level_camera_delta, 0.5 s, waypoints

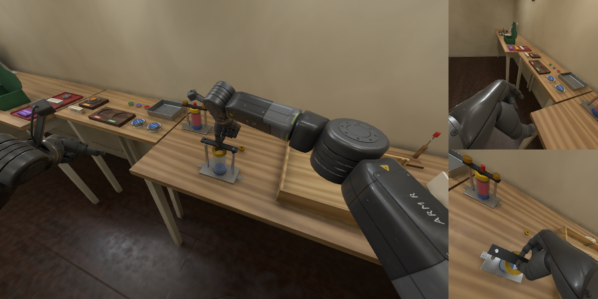R -15 411 510, -20 97 -10, 46 18 87, 1, tips 16 36 123, 16 59 125, 7 46 63, -10 43 56, -22 42 51. L -394 339 388, 31 71 63, 90 -1 -43, 40, tips 15 -8 124, 15 -84 125, 6 -43 74, -10 -40 66, -21 -39 59. Base. Head 7 41. Camera 576, 0 66 75, 100 0 0

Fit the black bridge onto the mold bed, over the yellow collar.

R500514500500499500499t505520491i502486494m500499501r500499500l500500500 L500500500499500501501t500500500i500500500m500500500r500500500l500500500 B500500500 E501499
